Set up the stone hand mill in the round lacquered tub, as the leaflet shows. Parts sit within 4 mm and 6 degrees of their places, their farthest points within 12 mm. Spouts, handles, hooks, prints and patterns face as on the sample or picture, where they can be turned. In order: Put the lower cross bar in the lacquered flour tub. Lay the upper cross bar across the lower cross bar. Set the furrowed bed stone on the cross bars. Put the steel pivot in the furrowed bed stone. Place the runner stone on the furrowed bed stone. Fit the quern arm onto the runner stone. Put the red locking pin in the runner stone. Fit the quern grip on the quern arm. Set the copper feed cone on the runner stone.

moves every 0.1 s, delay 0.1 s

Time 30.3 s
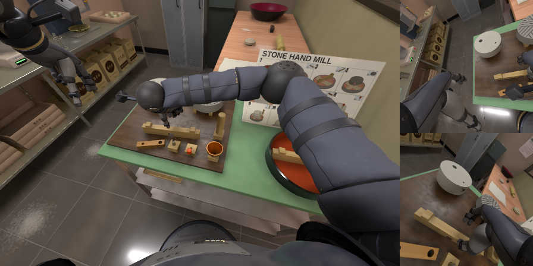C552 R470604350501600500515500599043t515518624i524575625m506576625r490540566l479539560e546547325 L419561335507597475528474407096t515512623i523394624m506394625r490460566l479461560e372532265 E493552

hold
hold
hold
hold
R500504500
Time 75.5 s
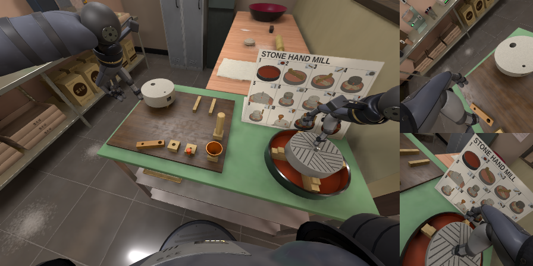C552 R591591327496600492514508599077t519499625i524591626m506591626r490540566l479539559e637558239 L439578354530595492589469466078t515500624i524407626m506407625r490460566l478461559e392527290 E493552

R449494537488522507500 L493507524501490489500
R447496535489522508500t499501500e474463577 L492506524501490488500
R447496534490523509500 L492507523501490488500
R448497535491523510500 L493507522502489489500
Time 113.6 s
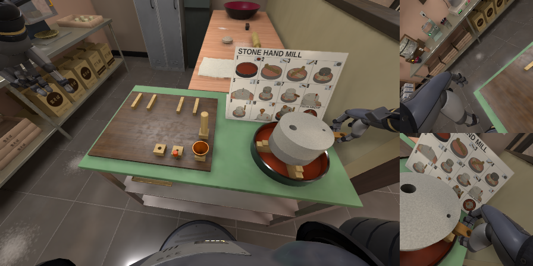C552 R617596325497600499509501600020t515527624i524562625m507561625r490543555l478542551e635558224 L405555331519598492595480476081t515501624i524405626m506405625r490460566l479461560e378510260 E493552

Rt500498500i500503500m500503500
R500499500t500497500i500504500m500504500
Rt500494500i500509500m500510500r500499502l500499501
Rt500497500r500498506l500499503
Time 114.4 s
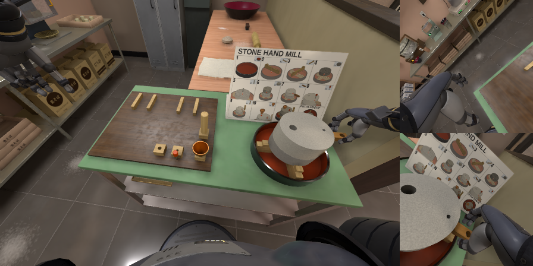C552 R617596325497600500509501600037t515520625i524572625m507573626r490541561l478540555e635558224 L405555331519598492595480476081t515501624i524405626m506405625r490460566l479461560e378510260 E493552

hold
Rr500500502
Rl500500501
Rr500501501
R500499500r500501501
R500491500
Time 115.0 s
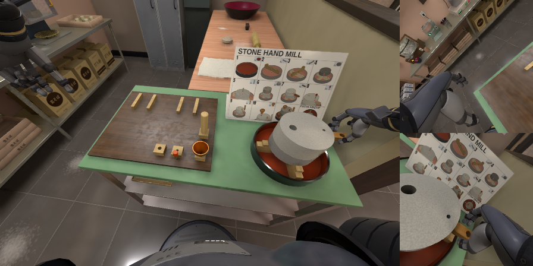C552 R617596325497600499509501600037t515521625i524572625m507573626r490539565l479539560e635558224 L405555331519598492595480476081t515501624i524405626m506405625r490460566l479461560e378510260 E493552

R498482500i500501500
R490474502
R478470505500499500500
R461476509500498500500e505496528
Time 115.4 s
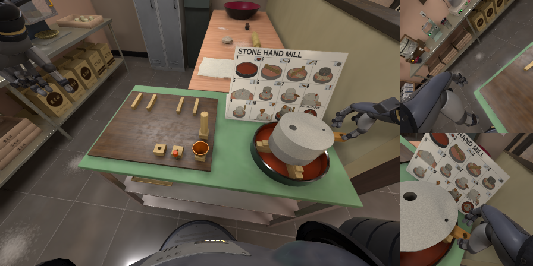C552 R615588326497600500509501600037t515521625i524573625m507573626r490540566l479539560e636557226 L405555331519598493595480476081t515501624i524405626m506405625r490460566l479461560e378510261 E493552

R447485512500498500500
R440493512500497499500
R438499510
R438502508500497500500
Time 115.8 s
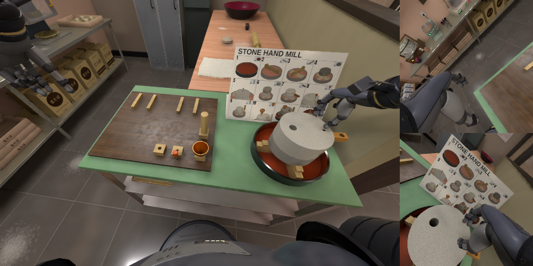C552 R594581330498600500505500600037t515521625i524573625m507573626r490540566l479539560e638553241 L405555331519598492595480476081t515501624i524405626m506405625r490460566l479461560e378510260 E493552

R438504506500497500500
R438506505500497500500
R439507503e482483559
R439508500500498500500e475481560
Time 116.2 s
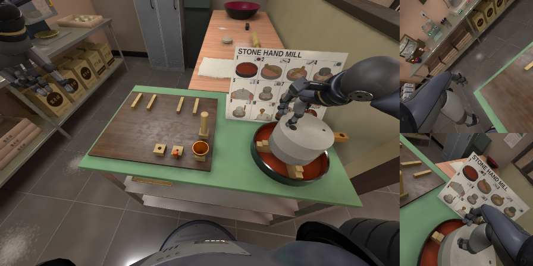C552 R566583333499600500501500600037t515521625i524573625m507573626r490540566l479539560e634546266 L405555331519598493595480476081t515501624i524405626m506405625r490460566l479461560e378510261 E493552

R438509498500497500500
R438511496500497500500
R439512495500497500500
R439513493500497501500
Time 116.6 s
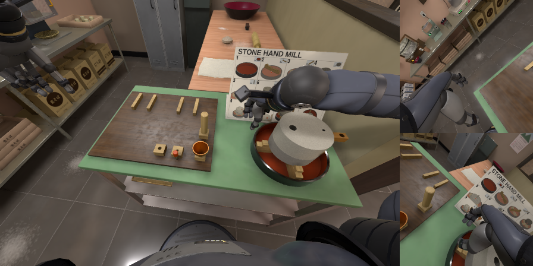C552 R539587332500600500497500600037t515521625i524573625m507573626r490540566l479539560e620540293 L405555331519598493595480477081t515501624i524405626m506405625r490460566l479461560e378510261 E493552

R439513491500497501500e442496547
R440514489500498500500e437497542
R441515487500498500500e435502535
R442516485500497500500e434505527
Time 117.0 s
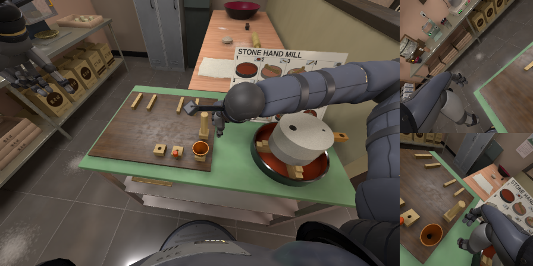C552 R512593329500600499494501600037t515521625i524573625m507573626r490540566l479539560e594538315 L405555331519598493595480476081t515501624i524405626m506405625r490460566l479461560e378510260 E493552

R443517484500497500500
R448517484501497500500
R456516485
R469514488500499500500
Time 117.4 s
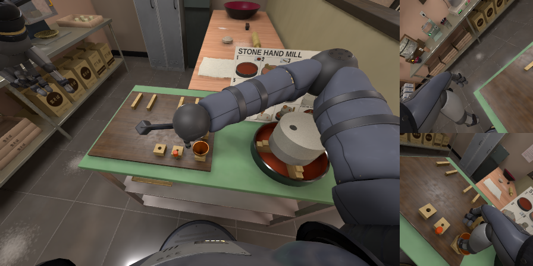C552 R487600322500600500490500599037t515521625i524573625m507573626r490540566l479539560e565541324 L405555331519598492595480476081t515501624i524405626m506405625r490460566l479461560e378510260 E493552

R481512493500499500500
R492507497
hold
hold
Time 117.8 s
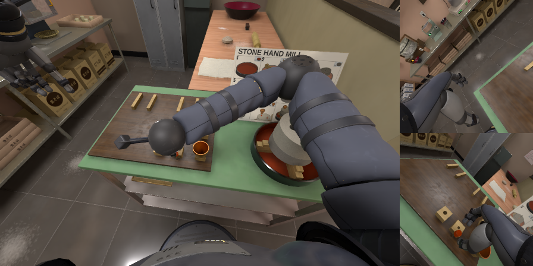C552 R477605319501600500488500599037t515521625i524573625m507573626r490540566l479539560e553544325 L405555331519598492595480476081t515501624i524405626m506405625r490460566l479461560e378510260 E493552

hold
hold
R500505500
R500510500
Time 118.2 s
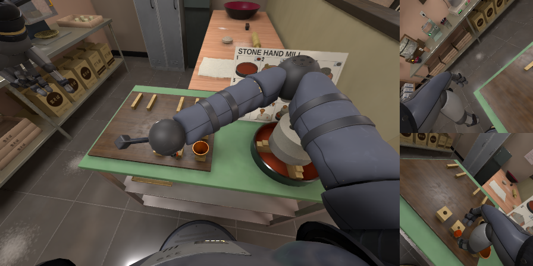C552 R477605319500600500488500599037t515521625i524573625m507573626r490540566l479539560e553544325 L405555331519598492595480476081t515501624i524405626m506405625r490460566l479461560e378510260 E493552

R501514500
R501516500t500505500i500496500m500495500
R500515500t500506500i500495500m500494500
R500512499i500495500m500494500
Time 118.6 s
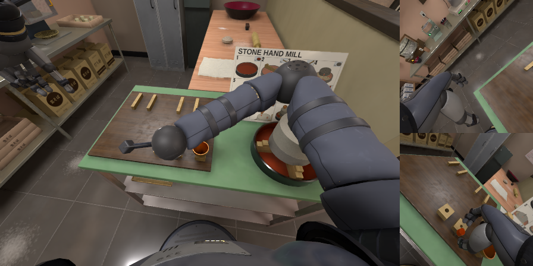C552 R477611319501600500488500599035t515522625i524572625m507572626r490540566l479539560e553547325 L405555331519598492595480476081t515501624i524405626m506405625r490460566l479461560e378510260 E493552

Rt500505500i500495500m500494500
R501502500t500505500i500495500m500494500
Rt500505500i500495500m500494500
Rt500504500i500495500m500494500
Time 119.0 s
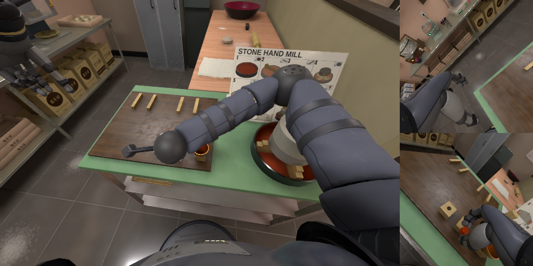C552 R477615319500600500488500599021t515529625i524566625m507563626r490540566l479539560e553549325 L405555331519598492595480476081t515501624i524405626m506405625r490460566l479461560e378510260 E493552

R500499500t500505500i500495500m500494500
Rt500500499i500495500m500499500
Ri500494500
Rt500506498i500498499m499496498
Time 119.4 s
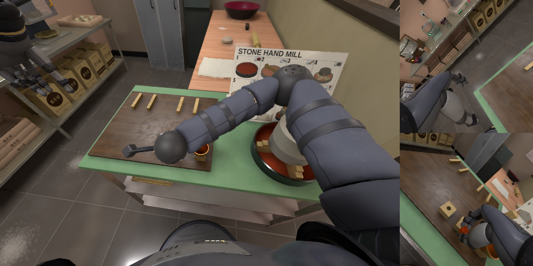C552 R478614319500600500488500599013t515531625i524560626m507559627r490540566l479539560e553549325 L405555331519598492595480476081t515501624i524405626m506405625r490460566l479461560e378510260 E493552

Rt501512497i499497498m499493497r500500498l500500498
Rt501512498r500500497
R500498500t501512497i499496498l501500497
R500491500i499495498r500500497
